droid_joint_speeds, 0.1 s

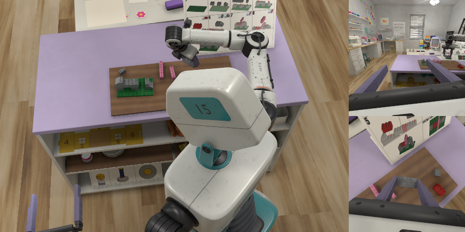R joints 91 57 -86 95 -109 109 123, 485 -428 912, 0 -41 -91, -100 -1 0, 62. L joints -12 36 56 123 -67 77 -29, 395 355 1065, 74 -67 -10, -65 -74 16, 128. Torso joints 294. Base. Camera -164 439 2182, 35 -40 -85, -77 -64 -1

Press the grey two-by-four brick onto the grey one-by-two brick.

[-0.02, -0.39, 0.04, -0.08, -0.02, -0.16, -0.38, 0.59, 0.00, 0.00, 0.00, 0.01, 0.00, 0.00, 0.01, 0.00, 0.001, 0.000, 0.000, 0.00]
